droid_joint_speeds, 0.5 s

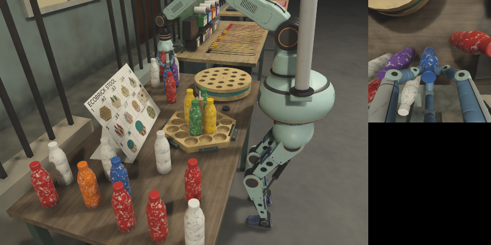R joints 9 49 69 1 55 -69, 611 -96 172, 0 0 -100, 50 87 0, 24, tips 0 -21 145, 16 9 145, -17 10 145. Torso joints 298. Base. Camera 12 1261 724, 30 -79 -54, -94 -33 -4

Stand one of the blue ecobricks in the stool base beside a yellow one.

[-0.03, -0.39, 0.19, -0.01, 0.20, 0.03, 0.94, 0.000, 0.000, 0.000, 0.000, 0.000, 0.000, 0.000, 0.000, 0.000, 0.000, 0.000, 0.000, 0.000]
